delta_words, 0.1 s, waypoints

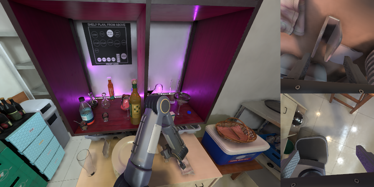R 450 336 -124, 15 99 9, 54 0 -84, 110. L 189 733 422, -11 86 49, -91 11 -40, 64. Base. Head 58 30. Camera 840, 0 50 87, 100 0 0

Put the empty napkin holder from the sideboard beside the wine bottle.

R left 1 tipleft 1 L right 5 down 16 away 2 cw 6 tipleft 2 E496499
